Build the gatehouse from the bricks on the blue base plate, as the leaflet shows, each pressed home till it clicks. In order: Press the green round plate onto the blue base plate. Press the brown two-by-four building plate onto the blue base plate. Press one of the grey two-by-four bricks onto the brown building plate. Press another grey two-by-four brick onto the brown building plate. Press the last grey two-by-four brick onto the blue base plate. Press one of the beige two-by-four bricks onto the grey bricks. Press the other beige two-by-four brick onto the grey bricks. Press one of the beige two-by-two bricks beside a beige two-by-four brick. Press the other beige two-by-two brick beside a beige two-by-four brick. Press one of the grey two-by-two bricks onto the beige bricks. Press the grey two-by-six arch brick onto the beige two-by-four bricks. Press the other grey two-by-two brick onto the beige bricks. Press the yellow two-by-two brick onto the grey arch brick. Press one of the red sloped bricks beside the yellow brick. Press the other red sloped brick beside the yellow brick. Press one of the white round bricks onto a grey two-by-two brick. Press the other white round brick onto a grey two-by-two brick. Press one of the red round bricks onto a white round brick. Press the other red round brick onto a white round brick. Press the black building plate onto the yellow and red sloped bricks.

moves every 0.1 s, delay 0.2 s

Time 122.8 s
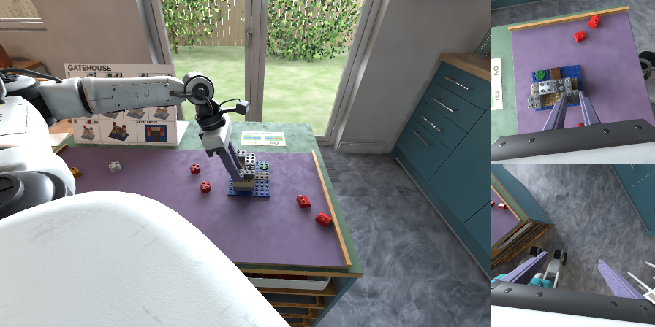C542 R601543227500600500567500426128e605506159 L496610361531595498495500400031e408540329 E548541

L499504500
hold
L499503500
L499499500
L499495500
L500494500
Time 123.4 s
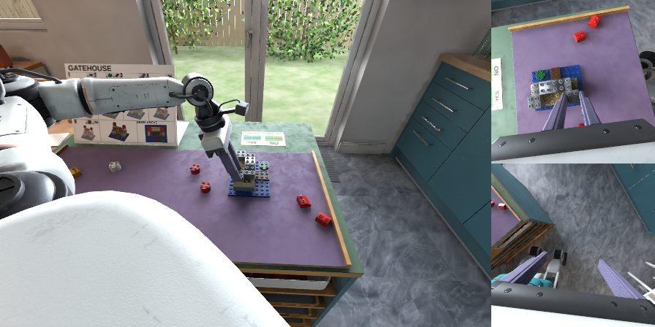C542 R601543227500600500567500426128e605507159 L496610361531595499495500400031e408540329 E548541

hold
hold
hold
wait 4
L500494500
L500489500
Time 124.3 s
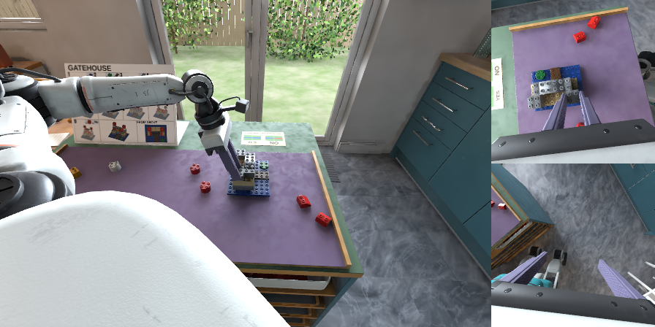C542 R601543227500600500567500426128e605506159 L496609361531595498495500400031e408540329 E548541

L501492500
L501498500
L501501501
L500502500
L500504500
